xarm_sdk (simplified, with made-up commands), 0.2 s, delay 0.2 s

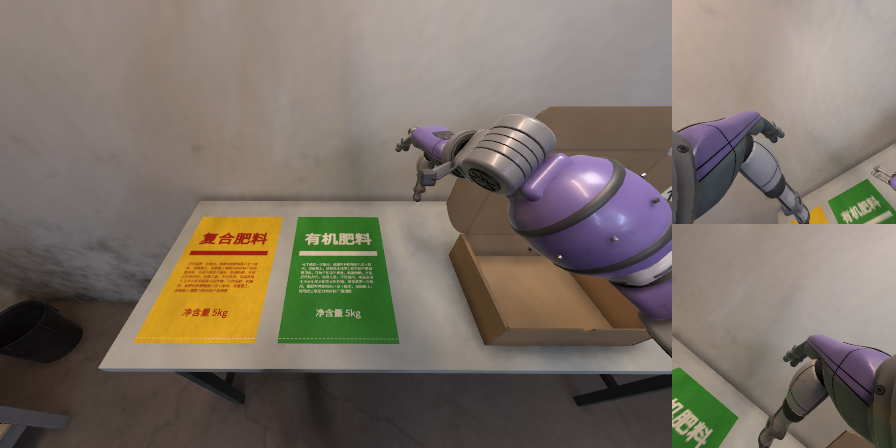R 558 -154 1106, 42 7 -91, 89 15 42, 96, tips 15 -12 123, 24 105 124, 6 106 125, -10 40 67. L 535 19 1531, 13 0 -99, -99 0 -13, 96, tips 15 12 123, 23 -106 124, 6 -106 125, -10 -40 66. Base. Head 0 46. Camera 134 0 1385, 70 0 -72, 0 -100 0
right.set_servo_cartesian([557.7, -153.7, 1105.6, 155.0, 0.2, 99.7])
right.set_gripper_position(850)
right.move_thumb(15.0, -12.3, 123.0)
right.move_index(23.7, 105.4, 124.3)
right.move_middle(6.1, 106.3, 125.3)
right.move_ring(-10.2, 40.1, 66.5)
left.set_servo_cartesian([535.4, 18.6, 1531.3, -172.8, 0.0, -90.2])
left.set_gripper_position(850)
left.move_thumb(15.1, 12.3, 123.0)
left.move_index(23.2, -105.6, 124.3)
left.move_middle(5.9, -106.2, 125.3)
left.move_ring(-10.1, -40.0, 66.0)
base.move(0.0, 0.0, 0.0)
head.move(0.0, 45.9)

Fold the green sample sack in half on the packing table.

right.set_servo_cartesian([557.6, -153.5, 1105.9, 155.0, 0.2, 99.7])
right.move_thumb(14.9, -12.0, 123.1)
right.move_index(23.1, 105.6, 124.3)
right.move_middle(5.9, 106.3, 125.3)
right.move_ring(-10.2, 40.1, 66.4)
left.set_servo_cartesian([575.3, 20.5, 1484.3, -174.5, -0.7, -92.4])
left.move_thumb(15.1, 12.0, 123.1)
left.move_index(22.6, -105.7, 124.2)
left.move_middle(5.5, -106.2, 125.3)
left.move_ring(-10.0, -40.0, 65.9)
